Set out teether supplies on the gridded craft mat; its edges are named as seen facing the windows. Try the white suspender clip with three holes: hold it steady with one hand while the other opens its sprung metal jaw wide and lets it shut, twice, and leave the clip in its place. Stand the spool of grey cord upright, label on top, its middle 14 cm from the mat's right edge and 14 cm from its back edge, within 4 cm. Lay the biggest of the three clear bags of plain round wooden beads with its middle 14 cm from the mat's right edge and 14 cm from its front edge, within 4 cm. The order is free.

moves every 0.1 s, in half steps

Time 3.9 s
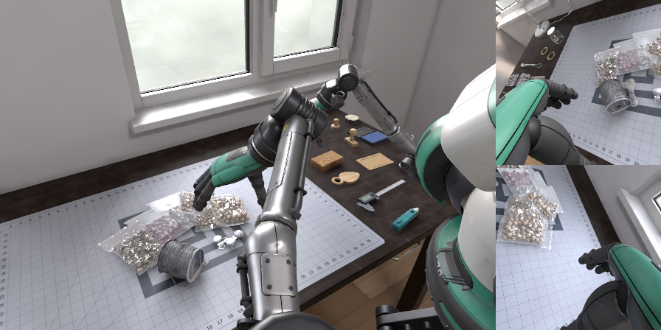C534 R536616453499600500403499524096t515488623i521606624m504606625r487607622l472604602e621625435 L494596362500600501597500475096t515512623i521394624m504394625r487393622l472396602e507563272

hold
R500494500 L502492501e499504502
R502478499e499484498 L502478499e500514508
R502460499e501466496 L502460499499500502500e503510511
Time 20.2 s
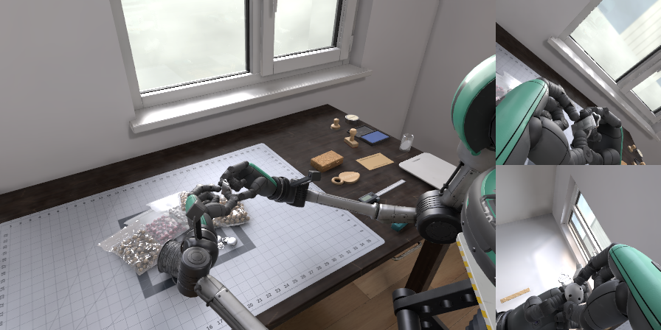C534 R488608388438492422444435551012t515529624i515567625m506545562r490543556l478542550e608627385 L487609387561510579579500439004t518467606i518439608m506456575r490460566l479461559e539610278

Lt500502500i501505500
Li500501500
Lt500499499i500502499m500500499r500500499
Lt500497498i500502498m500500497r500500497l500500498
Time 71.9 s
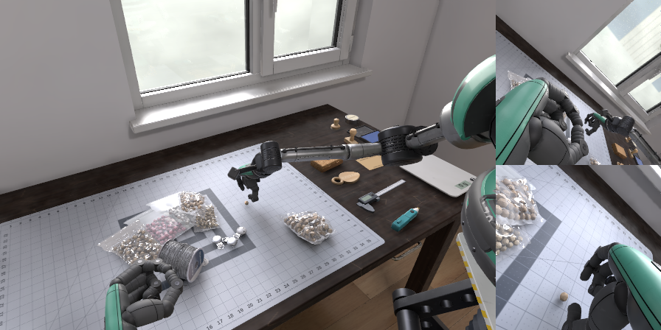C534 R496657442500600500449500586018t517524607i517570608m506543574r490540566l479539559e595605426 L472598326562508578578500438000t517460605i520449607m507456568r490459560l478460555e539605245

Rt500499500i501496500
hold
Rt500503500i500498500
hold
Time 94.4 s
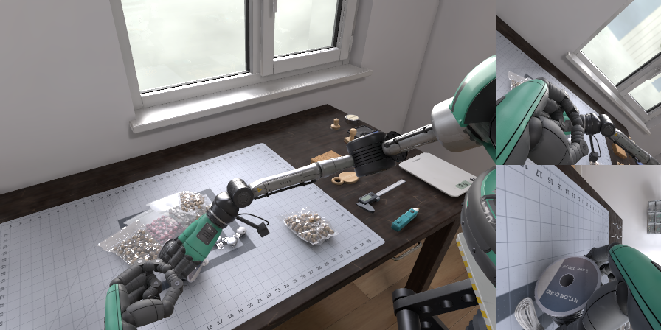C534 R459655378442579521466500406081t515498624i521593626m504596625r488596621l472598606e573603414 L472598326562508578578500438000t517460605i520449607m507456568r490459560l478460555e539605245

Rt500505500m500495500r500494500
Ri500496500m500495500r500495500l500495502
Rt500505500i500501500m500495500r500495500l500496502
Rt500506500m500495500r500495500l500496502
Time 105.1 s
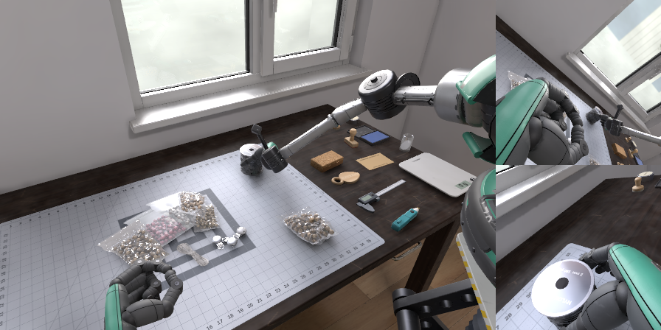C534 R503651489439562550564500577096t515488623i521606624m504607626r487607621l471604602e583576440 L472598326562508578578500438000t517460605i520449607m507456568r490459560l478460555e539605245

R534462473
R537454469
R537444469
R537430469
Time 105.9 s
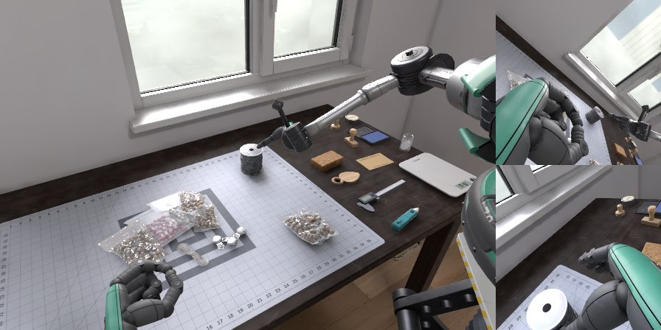C534 R517626478439562550564500577096t515488623i521606624m504607626r487607621l471604602e603564449 L472598326562508578578500438000t517460605i520449607m507456568r490459560l478460555e539605245

R509472492
hold
hold
hold
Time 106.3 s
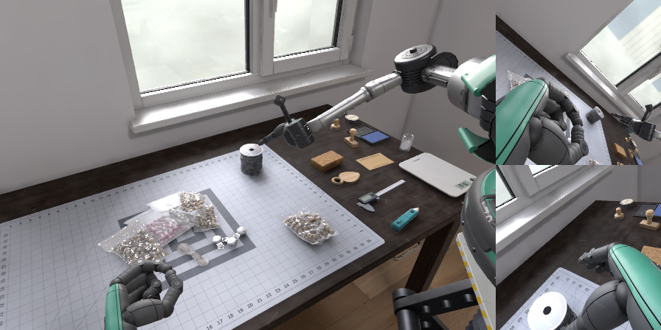C534 R518624477439562550564499577096t515488623i521606624m504607626r487607621l471604602e605563449 L472598326562508578578500438000t517460605i520449607m507456568r490459560l478460555e539605245

hold
hold
hold
hold
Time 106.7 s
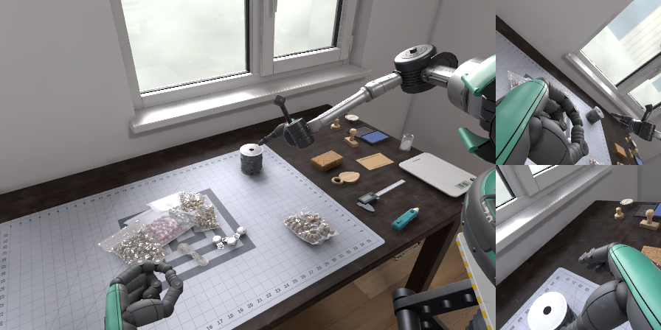C534 R518624477439562550564500577096t515488623i521606624m504607626r487607621l471604602e605563449 L472598326562508578578500438000t517460605i520449607m507456568r490459560l478460555e539605245

hold
hold
hold
hold
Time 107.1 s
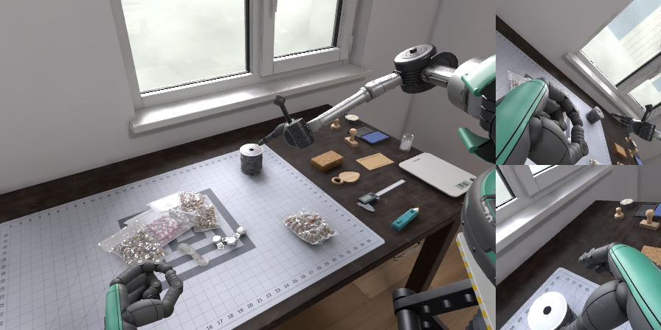C534 R518624477439562550564500577096t515488623i521606624m504607626r487607621l471604602e605563449 L472598326562508578578500438000t517460605i520449607m507456568r490459560l478460555e539605245

done
